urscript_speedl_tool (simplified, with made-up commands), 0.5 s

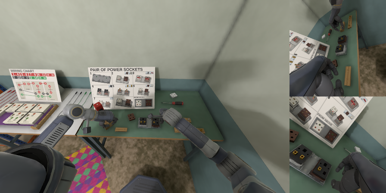R 117 596 371, -1 100 0, 3 0 100, 12, tips 15 28 125, 15 66 126, 6 44 74, -10 40 66, -21 39 60. L -216 561 311, 0 100 0, -86 0 -51, 4, tips 17 -33 107, 18 -61 108, 6 -43 74, -10 -40 66, -21 -39 60. Base. Camera 693, 0 70 71, 100 0 0

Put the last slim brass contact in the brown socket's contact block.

right: speedl(in_tool([-0.221, -0.047, 0.028, 0.00, 0.00, 0.01]), a=5)
right: rq_move(225)
right: set_thumb([0.000, 0.000, 0.000])
right: set_index([0.000, -0.002, 0.001])
right: set_middle([0.000, 0.000, 0.000])
right: set_ring([0.000, 0.000, 0.000])
right: set_little([0.000, 0.000, 0.000])
left: speedl(in_tool([0.001, 0.000, -0.001, 0.00, 0.00, 0.00]), a=5)
left: rq_move(244)
left: set_thumb([0.000, 0.000, 0.000])
left: set_index([0.000, 0.000, 0.000])
left: set_middle([0.000, 0.000, 0.000])
left: set_ring([0.000, 0.000, 0.000])
left: set_little([0.000, 0.000, 0.000])
set_base([0.000, 0.000, 0.000])
